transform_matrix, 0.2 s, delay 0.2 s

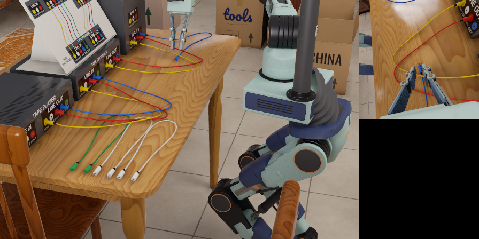R 505 -135 822, -10 41 -90, 97 25 0, 21. Base. Camera -494 1634 1571, 43 -77 -47, -88 -48 -1
matrix: -0.222 0.969 -0.105 0.505 0.877 0.245 0.413 -0.135 0.426 0.000 -0.905 0.822; gripper: 0.021
base: 0.000 0.000 0.000

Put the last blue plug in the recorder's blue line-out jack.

matrix: -0.222 0.970 -0.104 0.505 0.879 0.245 0.408 -0.136 0.421 -0.001 -0.907 0.819
